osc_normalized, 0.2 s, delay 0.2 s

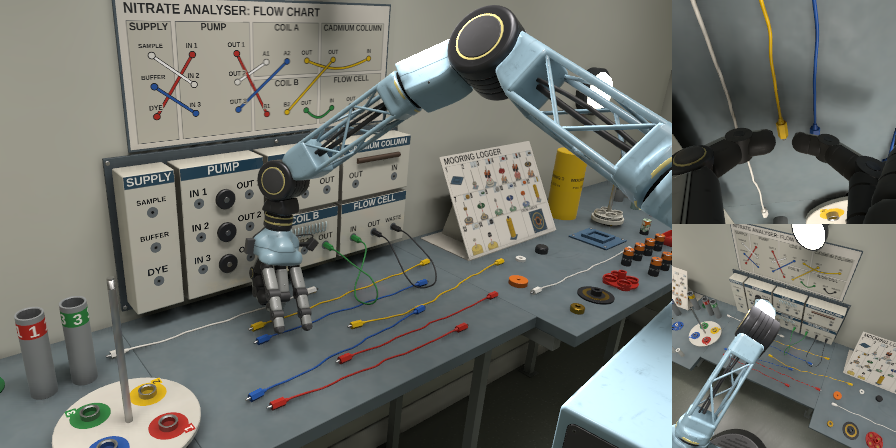R 855 85 51, -1 18 -98, -97 23 5, 17, tips 0 -21 158, 30 125 157, 0 19 160, -30 125 157. Base. Camera 13 701 652, 67 -65 -37, -68 -73 3

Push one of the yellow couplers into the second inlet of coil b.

[0.002, -0.004, -0.095, 0.000, 0.000, 0.000, 0.78, 0.000, 0.000, 0.000, 0.000, 0.000, 0.000, 0.000, 0.000, 0.000, 0.000, 0.000, 0.000, 0.000, 0.000, 0.000]
